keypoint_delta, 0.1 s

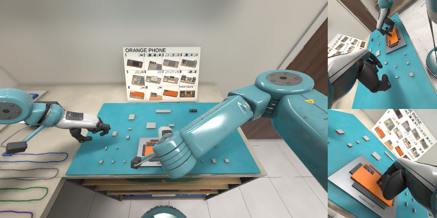R 0 419 201, -1 100 1, -2 -1 100, 0, tips 21 44 80, 18 44 123, 6 44 75. L -246 371 214, 0 100 0, -90 0 -43, 14, tips 17 -27 106, 18 -67 108, 6 -43 74. Base. Head 0 46. Camera 466, 0 72 70, 100 0 0

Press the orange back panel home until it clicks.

R498507498502501498502501498t501501500i499506502m500500500 L499500501497501498505501502t500500500m500500501 B500500500
